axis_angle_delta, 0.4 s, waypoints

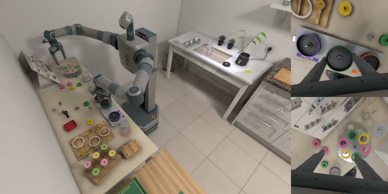R 582 -456 208, 0 0 -100, -78 -62 0, 108. L 484 195 77, 0 0 -100, 44 -90 0, 92. Base. Camera 763 1060 1048, -44 -53 -72, -77 63 0

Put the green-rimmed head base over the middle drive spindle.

right position: 0.0 0.0 0.0
left position: 0.0 0.0 -2.5; rotation: -1.00 -0.05 0.03 0.1; gripper: 8.2
base: 0.0 0.0 0.0
